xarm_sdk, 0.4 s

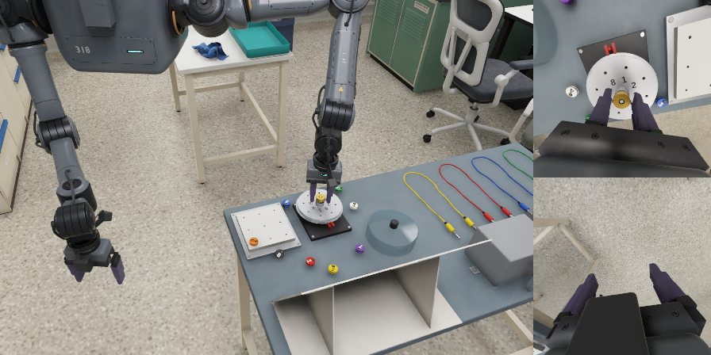R 463 -2 857, 0 0 -100, 0 -100 0, 94. L 172 562 894, 0 0 -100, -3 -100 0, 37. Base. Camera 1034 444 1717, -75 -4 -66, -6 100 1
right.set_servo_cartesian([463.3, -2.2, 856.9, -180.0, 0.0, 0.0])
right.set_gripper_position(850)
left.set_servo_cartesian([172.5, 561.8, 893.6, -179.8, 0.0, -1.8])
left.set_gripper_position(334)
base.move(0.0, 0.0, 0.0)

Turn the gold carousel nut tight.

right.set_servo_cartesian([463.2, -2.1, 856.9, -180.0, 0.0, 0.0])
left.set_servo_cartesian([172.4, 561.7, 893.6, -179.8, -0.5, 48.7])
base.move(-0.1, 0.0, 0.0)
